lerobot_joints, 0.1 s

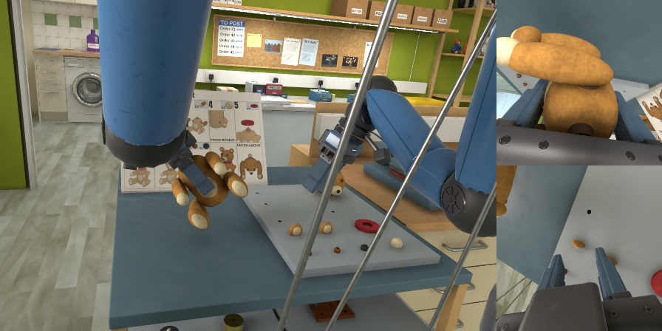R joints 19 -6 119 24 -105 -29, 426 -242 134, 25 34 -91, 34 -91 -25, 44. L joints -12 30 63 41 -94 -90, 564 -36 123, -16 -63 -76, 97 -25 0, 81. Torso joints 744. Base. Camera -154 304 417, 80 -51 -31, -51 -85 8
{"right_j1.pos": 19.3, "right_j2.pos": -5.5, "right_j3.pos": 119.3, "right_j4.pos": 24.5, "right_j5.pos": -104.8, "right_j6.pos": -29.1, "right_grip.pos": 47, "left_j1.pos": -12.0, "left_j2.pos": 29.7, "left_j3.pos": 63.4, "left_j4.pos": 41.0, "left_j5.pos": -93.9, "left_j6.pos": -90.0, "left_grip.pos": 86, "t1.pos": 744.2, "forward.pos": 0.0, "left.pos": 0.0, "turn_left.pos": 0.0}

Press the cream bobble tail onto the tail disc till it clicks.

{"right_j1.pos": 24.2, "right_j2.pos": -8.9, "right_j3.pos": 121.0, "right_j4.pos": 16.8, "right_j5.pos": -106.1, "right_j6.pos": -45.2, "right_grip.pos": 47, "left_j1.pos": -12.0, "left_j2.pos": 29.7, "left_j3.pos": 63.4, "left_j4.pos": 41.0, "left_j5.pos": -94.0, "left_j6.pos": -89.9, "left_grip.pos": 76, "t1.pos": 744.3, "forward.pos": 0.0, "left.pos": -0.1, "turn_left.pos": 0.0}
